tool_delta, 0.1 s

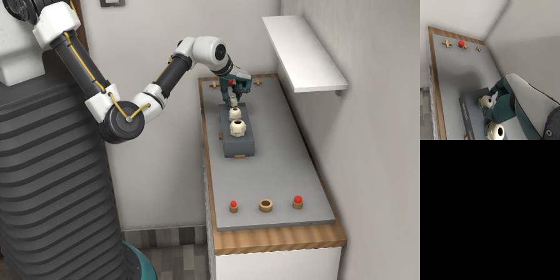R 46 695 1306, 1 100 0, 70 -1 72, 12, tips 15 27 124, 15 66 126, 7 43 71, -10 40 63, -21 39 56. Base. Camera 796, -2 54 84, 100 3 0

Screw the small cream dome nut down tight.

R500499500500500558488t502511497i502488496m500500498r500500498l501501498 B500500500
